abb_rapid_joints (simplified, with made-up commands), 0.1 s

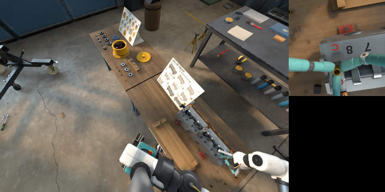R joints 77 110 -68 121 -82 93 171, 282 -475 168, 0 0 -100, 94 34 0, 9, tips 0 -10 166, 9 6 167, -10 5 167. Torso joints 313. Base. Camera 86 16 1017, 39 21 -89, 46 -89 -1
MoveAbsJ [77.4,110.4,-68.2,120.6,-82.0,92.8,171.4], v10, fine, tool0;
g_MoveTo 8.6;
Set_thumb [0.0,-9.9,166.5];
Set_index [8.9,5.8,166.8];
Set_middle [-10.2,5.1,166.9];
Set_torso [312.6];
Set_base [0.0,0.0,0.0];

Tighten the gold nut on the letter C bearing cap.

MoveAbsJ [77.4,110.5,-68.1,120.9,-82.1,92.8,171.9], v20, fine, tool0;
g_MoveTo 0.0;
Set_thumb [0.0,-3.7,162.6];
Set_index [0.9,1.2,161.8];
Set_middle [-0.6,1.6,161.8];
Set_base [0.1,-0.1,0.0];
